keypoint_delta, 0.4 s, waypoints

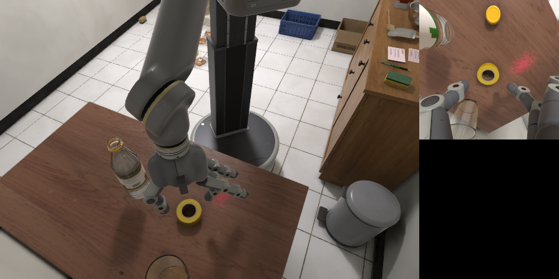R -72 525 245, 4 99 -11, 96 -1 27, 81, tips 0 -55 176, 30 122 159, 0 49 178, -30 125 157. Camera 1552, -3 78 63, 100 4 0

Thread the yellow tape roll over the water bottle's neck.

R500521501505500499496500497t500503500i500504496m500501500r500500500
